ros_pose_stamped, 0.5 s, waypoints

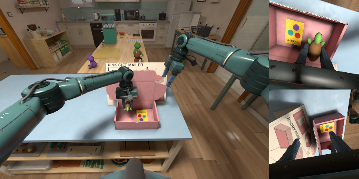R 623 -179 246, 0 24 -97, -100 -1 0, 83. L 542 39 118, -3 -2 -100, -3 100 -2, 31. Base. Head 0 39. Camera 115 0 583, 78 0 -63, 0 -100 0
right_pose: {position: {x: 0.6230, y: -0.1792, z: 0.2456}, orientation: {x: -0.707, y: 0.697, z: 0.086, w: 0.085}}
right_gripper: {position: 0.0826}
left_pose: {position: {x: 0.5419, y: 0.0387, z: 0.1181}, orientation: {x: 0.017, y: -1.000, z: 0.010, w: 0.013}}
left_gripper: {position: 0.0312}
base: {forward: 0.0000, left: 0.0000, turn_left: 0.000}
head: {pan: -0.001, tilt: 0.679}

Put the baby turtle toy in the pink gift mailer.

right_pose: {position: {x: 0.6231, y: -0.1793, z: 0.2455}, orientation: {x: -0.707, y: 0.697, z: 0.086, w: 0.085}}
left_pose: {position: {x: 0.5399, y: 0.0395, z: 0.0386}, orientation: {x: 0.021, y: -1.000, z: 0.010, w: 0.014}}
left_gripper: {position: 0.0271}
